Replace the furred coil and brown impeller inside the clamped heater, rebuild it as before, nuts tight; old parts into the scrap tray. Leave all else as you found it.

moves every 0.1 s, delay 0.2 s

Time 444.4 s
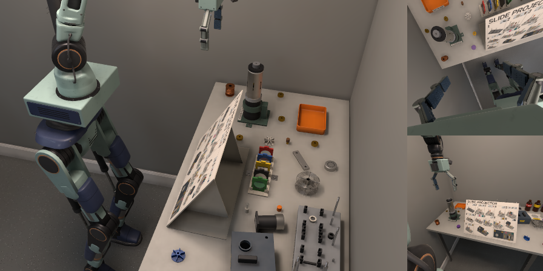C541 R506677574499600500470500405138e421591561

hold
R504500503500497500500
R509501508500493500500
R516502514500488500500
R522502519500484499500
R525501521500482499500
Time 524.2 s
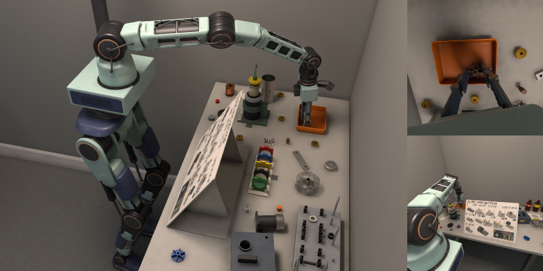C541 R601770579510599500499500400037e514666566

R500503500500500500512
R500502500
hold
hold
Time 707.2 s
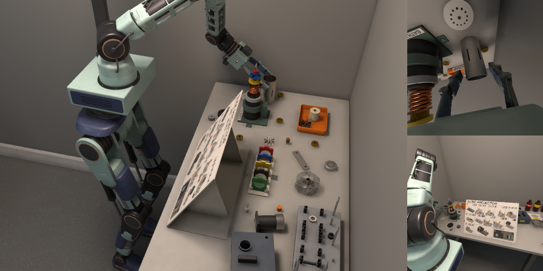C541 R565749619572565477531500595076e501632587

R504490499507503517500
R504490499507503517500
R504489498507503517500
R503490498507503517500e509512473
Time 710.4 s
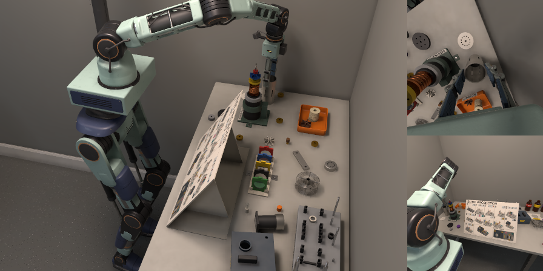C541 R567747618500600500544500590057e509644562

hold
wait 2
R500494500
R500486500500501500500
R500473501500507500500
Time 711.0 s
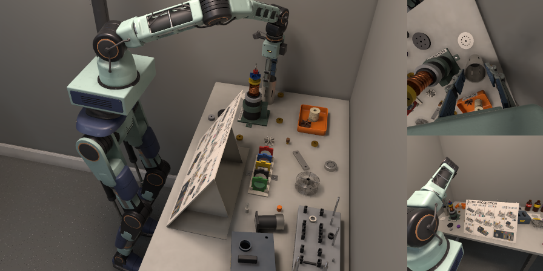C541 R567747618500600500544500590057e509644562

R500461500500515500500e492481499
R500454500500524500500e489477501
R500450500500532500500e487474505
R500449501500536501500
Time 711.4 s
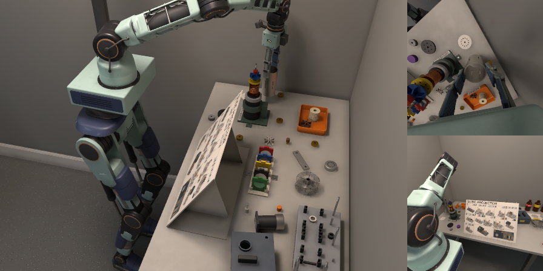C541 R567734618500600500558500582057e506638562

R500448500500537501500
R500449499500537501500
R500449500500537500500
R499450499499537500500
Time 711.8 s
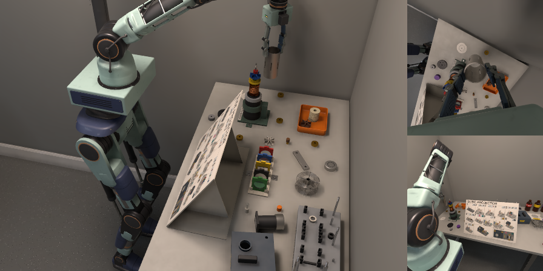C541 R567708618500600501595500532057e498625566

R498450497499538501500
R493452489500544501500
R486459480500547500500e477475493
R478470471500547500500
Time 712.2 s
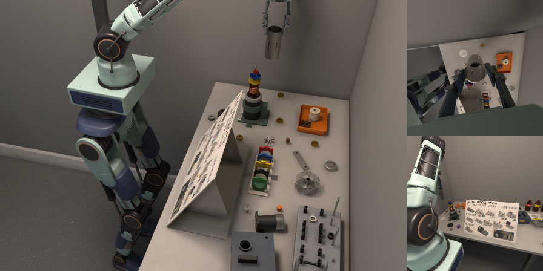C541 R566689617500600500598500481057e494619570

R474482464500545501500
R472492461500540501500
R472498462500536501500
R478503471500529501500
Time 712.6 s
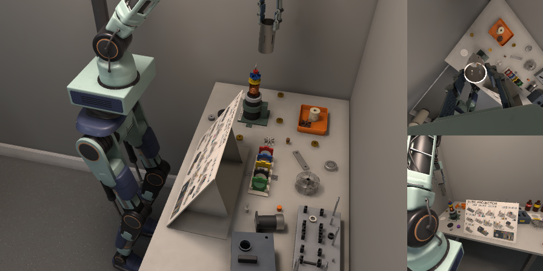C541 R557678603500600500563500422057e481606565

R487508481500523501500
R494512491499517501500
R498511497499511500500
R499506499500505500500
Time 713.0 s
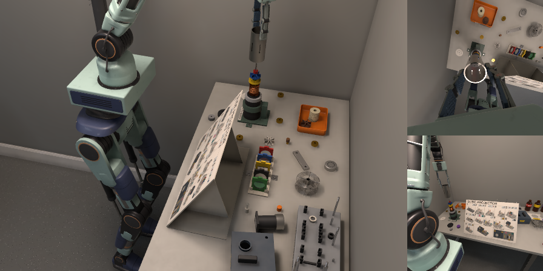C541 R548680592500600501525501403057e468598561

hold
R500500500500500500500
hold
hold
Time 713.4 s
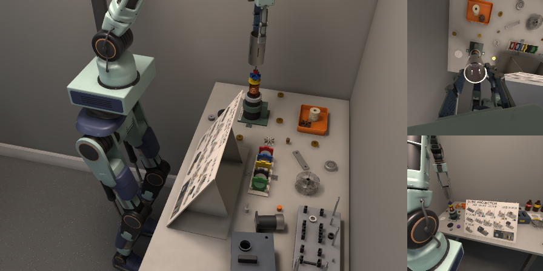C541 R548682592500600500518500402057e467597561

R501501500
R502504500
R502507501
R501510501
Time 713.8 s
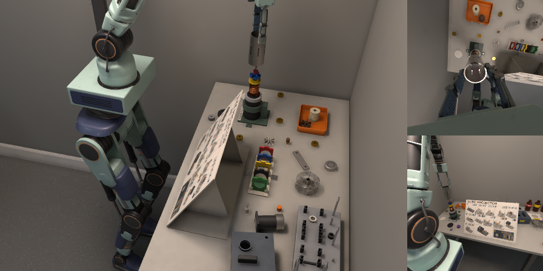C541 R548683592500600500518500402057e468597561

R500517500
R500524499
R500529500
R500530500
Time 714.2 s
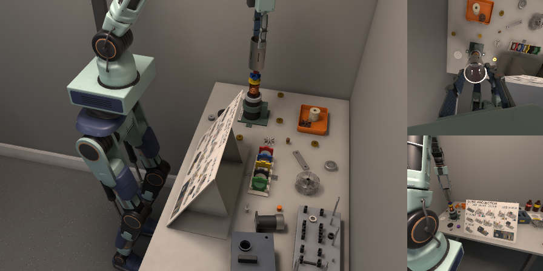C541 R549689592500600500518500402057e469598561

R499523500
R499516500
R500510500
R500507500
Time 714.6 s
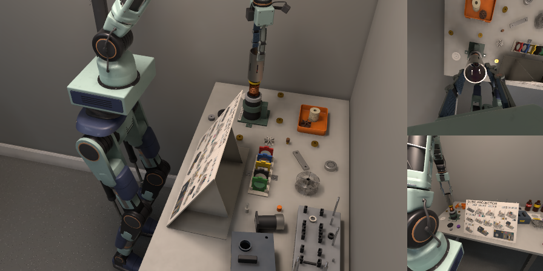C541 R549702592500600500518500402057e473601561

R500505500
R500504500
R500502500
hold
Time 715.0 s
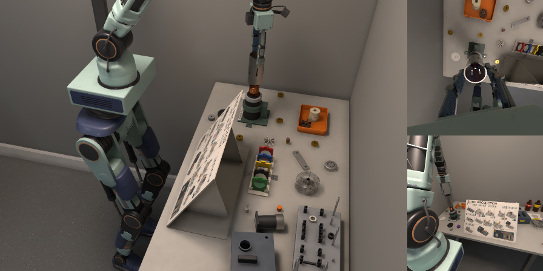C541 R549704592500600500518500402057e474601561

hold
R500505500
R500512500
R500519500e507506496
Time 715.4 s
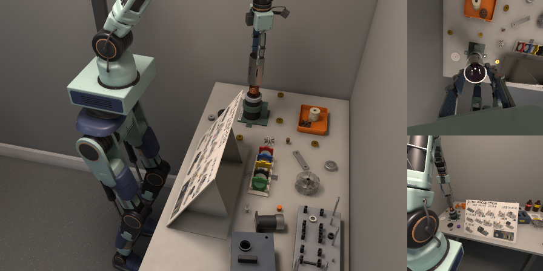C541 R549705592500600500518500402057e474601561

R500523500
R500525500
R499522500
R499514500
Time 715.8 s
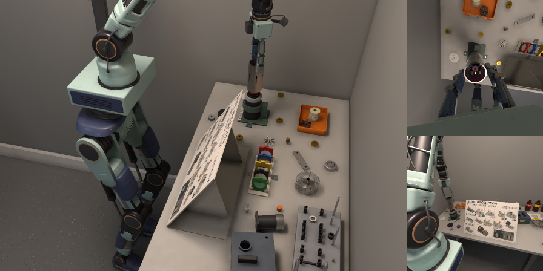C541 R549714592500600500518500402057e477604560

R500508500
R500505501
R500504501
hold
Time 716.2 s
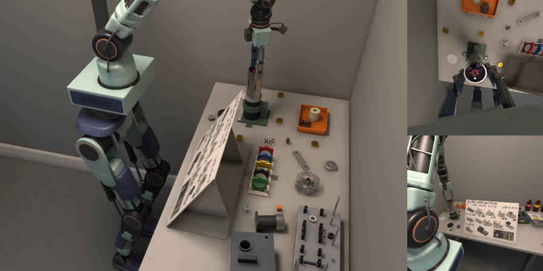C541 R549720592500600500518500402057e480606560

R500502500
hold
hold
R500501500501500500513
R500500500
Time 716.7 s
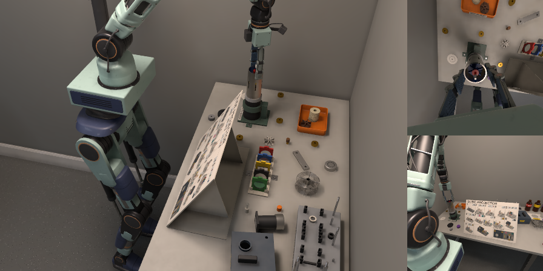C541 R549720592500600499518499402057e480606560

hold
hold
hold
hold
